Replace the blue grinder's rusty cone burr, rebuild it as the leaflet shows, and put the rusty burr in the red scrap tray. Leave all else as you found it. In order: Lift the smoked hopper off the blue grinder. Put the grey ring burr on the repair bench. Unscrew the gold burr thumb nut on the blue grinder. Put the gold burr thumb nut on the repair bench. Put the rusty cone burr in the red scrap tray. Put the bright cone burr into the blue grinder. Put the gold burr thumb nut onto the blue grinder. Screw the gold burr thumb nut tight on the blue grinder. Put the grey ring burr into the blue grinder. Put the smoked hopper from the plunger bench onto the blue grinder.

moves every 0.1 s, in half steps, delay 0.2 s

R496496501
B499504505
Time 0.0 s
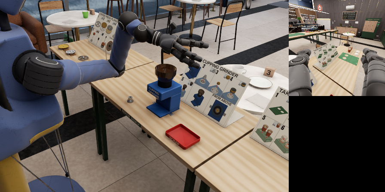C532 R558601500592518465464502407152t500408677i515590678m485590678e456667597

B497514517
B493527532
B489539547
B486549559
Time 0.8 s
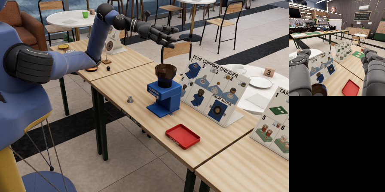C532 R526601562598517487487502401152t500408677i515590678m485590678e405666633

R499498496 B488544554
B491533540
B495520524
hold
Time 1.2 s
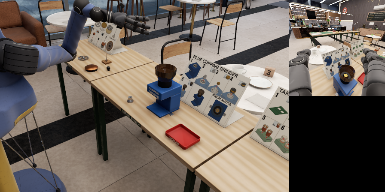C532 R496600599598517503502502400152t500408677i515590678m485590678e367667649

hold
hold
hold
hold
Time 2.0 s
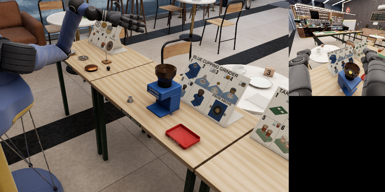C532 R494601602598518505504502400152t500408677i515590678m485590678e363667651

hold
R497494494
R503494490500502500500
R506494485498504502500e506494503
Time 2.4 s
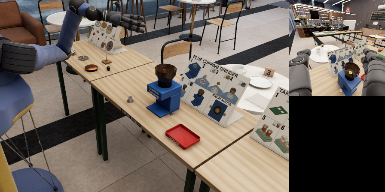C532 R494601602598518505504502400152t500408677i515590678m485590678e363666651

R508494483498504502500e506488503
R510492481498504502500e511486505
R513490476498506502500e515484504
R516490472498506502500e517480506
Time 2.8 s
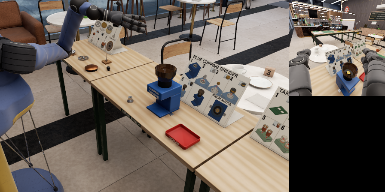C532 R497600599598519502502501400152t500408677i515590678m485590678e365663652

R516492470498506502500e519476504
R518492467499508504500e519472506
R519490463497508504500e519466508
R521492461497508506500e519464510
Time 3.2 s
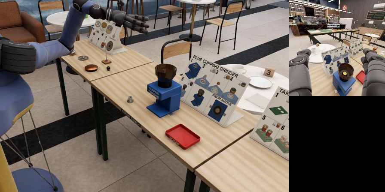C532 R501599592598522497497500400152t500408677i515590678m485590678e368656653

R522494457497510506500e523460505
R522494455497510506500e521458505
R524496452497508508500e527454506
R524498452497508508500e527450504
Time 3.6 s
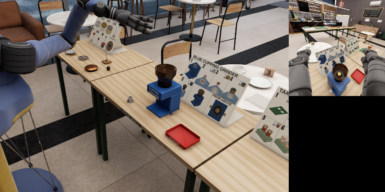C532 R507599583596526490490497400152t500408677i515590678m485590678e373646655

R526500450497510510500e525448505
R523502448497510510500e525444503
R523504448498508512500e529440502
R524508450498508512500e526438499
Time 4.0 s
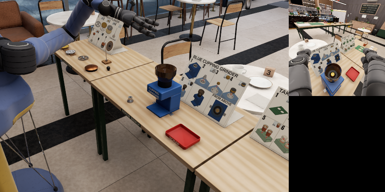C532 R513600573593533483485494401152t500408677i515590678m485590678e378633656

R524508450498508512500
R522512451498506514500
R522516451498504514500e520422495
R522518455498504514500e503404496
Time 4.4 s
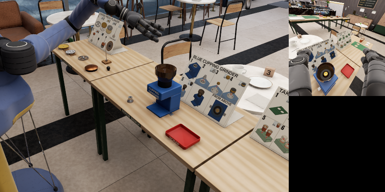C532 R519603562588542478481490402152t500408677i515590678m485590678e387621656

R515518460498504516500e513416490
R517522461500502516500e524426487
R519528463500502518500e526422482
R516528468500500518500e524424481
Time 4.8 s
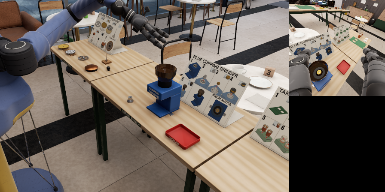C532 R524609553582551476480487403152t500408677i515590678m485590678e389601654

R513530474500498518500e521426479
R513530478500498516500e519424475
R512530482502496518500e521422473
R511530488502494518500e520426471
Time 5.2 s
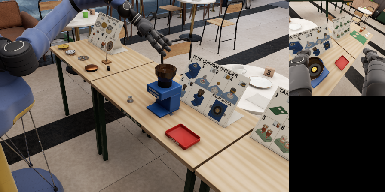C532 R528616548575562477483485403152t500408677i515590678m485590678e394583649

R509532493502494516500e518428467
R508532497502494516500e518430465
R506528503504492516500e517430463
R507526507504490516500e517432463
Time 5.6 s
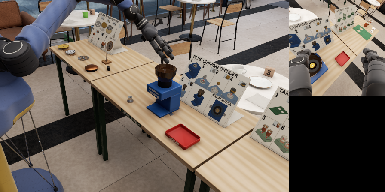C532 R530625546568571481489484402152t500408677i515590678m485590678e397566642

R506528511504490514500e517432459
R504526518504490514500e515436460
R501522520504488514500e513440458
R501520522506488511500e514442456
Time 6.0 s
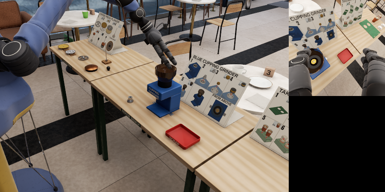C532 R532631549561578488498486401152t500408677i515590678m485590678e399551634

R501518524506488511500e514444456
R500514528505488509500e513448458
R498514529505488509500e511452460
R498510531505488509500e513454458
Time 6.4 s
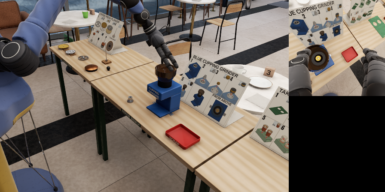C532 R533636555555584495508489401152t500408677i515590678m485590678e400539625

R498508531505488507500e513458458
R498506531505488507500e511460460
R496504529503488506500e511464462
R496500529503490506500e510468466
